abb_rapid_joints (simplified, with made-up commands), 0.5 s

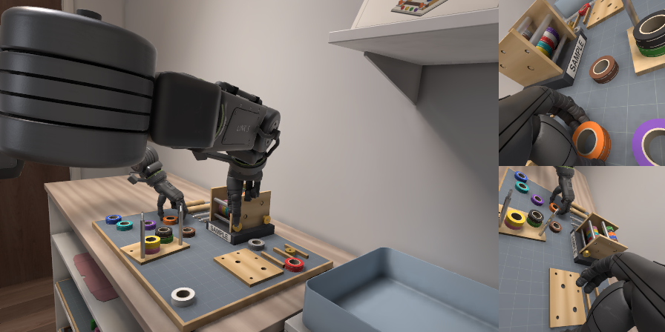R joints 107 92 -114 120 104 -51 -30, 410 -323 191, 0 0 -100, 62 78 0, 53, tips 12 6 105, 20 72 105, 6 72 105, -8 34 55, -18 33 50. L joints 85 38 -121 98 61 -22 27, 507 84 33, 0 0 -100, -60 80 0, 39, tips 13 -12 105, 20 -63 105, 5 -63 105, -8 -34 55, -18 -33 49. Torso joints 727. Base. Camera 19 -768 401, 67 71 -20, 73 -68 6
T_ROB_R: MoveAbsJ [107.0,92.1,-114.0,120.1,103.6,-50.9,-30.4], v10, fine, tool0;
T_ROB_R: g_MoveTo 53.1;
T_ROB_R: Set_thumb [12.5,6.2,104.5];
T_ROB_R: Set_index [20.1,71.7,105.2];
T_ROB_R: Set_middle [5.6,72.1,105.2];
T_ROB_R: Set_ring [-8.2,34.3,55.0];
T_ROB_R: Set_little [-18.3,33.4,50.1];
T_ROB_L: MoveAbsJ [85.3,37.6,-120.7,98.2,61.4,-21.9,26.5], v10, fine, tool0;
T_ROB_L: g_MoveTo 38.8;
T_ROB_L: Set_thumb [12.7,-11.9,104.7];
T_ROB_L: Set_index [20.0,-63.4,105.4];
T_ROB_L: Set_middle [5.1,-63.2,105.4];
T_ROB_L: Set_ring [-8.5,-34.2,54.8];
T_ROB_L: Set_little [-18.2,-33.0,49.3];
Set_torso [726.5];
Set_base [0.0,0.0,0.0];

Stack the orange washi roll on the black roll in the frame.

T_ROB_R: MoveAbsJ [107.0,92.1,-114.0,120.2,103.6,-51.0,-30.4], v10, fine, tool0;
T_ROB_R: g_MoveTo 53.3;
T_ROB_R: Set_thumb [12.6,5.6,104.5];
T_ROB_R: Set_index [20.0,71.9,105.2];
T_ROB_R: Set_middle [5.6,72.2,105.3];
T_ROB_R: Set_ring [-8.3,34.5,55.0];
T_ROB_R: Set_little [-18.1,33.4,49.7];
T_ROB_L: MoveAbsJ [85.3,39.0,-114.7,106.3,53.1,-31.9,38.6], v80, fine, tool0;
T_ROB_L: g_MoveTo 23.1;
T_ROB_L: Set_thumb [13.4,-21.3,103.3];
T_ROB_L: Set_index [19.1,-57.4,104.4];
T_ROB_L: Set_middle [5.1,-57.3,104.2];
T_ROB_L: Set_ring [-8.4,-34.2,50.9];
T_ROB_L: Set_little [-17.6,-33.0,46.1];
